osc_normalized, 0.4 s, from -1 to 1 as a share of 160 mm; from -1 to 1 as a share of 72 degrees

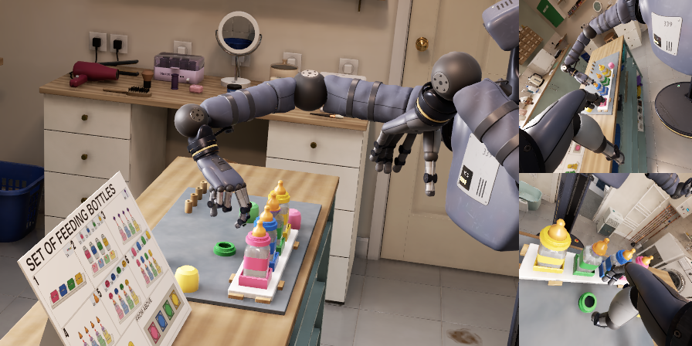R 555 -264 96, -1 0 -100, -56 83 0, 62, tips 15 8 124, 24 85 125, 6 85 125, -10 40 66, -22 39 59. L 371 201 342, 0 0 -100, -9 100 0, 96, tips 15 12 123, 21 -106 124, 4 -106 125, -13 -107 122, -28 -104 102. Camera 1022 1429 784, -29 -91 -32, -96 28 7

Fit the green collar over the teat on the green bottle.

[0.012, -0.002, -0.243, 0.000, 0.000, 0.000, -0.29, 0.000, 0.000, 0.000, 0.000, 0.000, 0.000, 0.000, 0.000, 0.000, 0.000, 0.000, 0.000, 0.000, 0.000, 0.000, 0.000, 0.000, 0.000, 0.000, 0.000, 0.000, -1.00, 0.000, 0.000, 0.000, 0.000, 0.000, 0.000, 0.000, 0.000, 0.000, 0.000, 0.000, 0.000, 0.000, 0.000, 0.000]
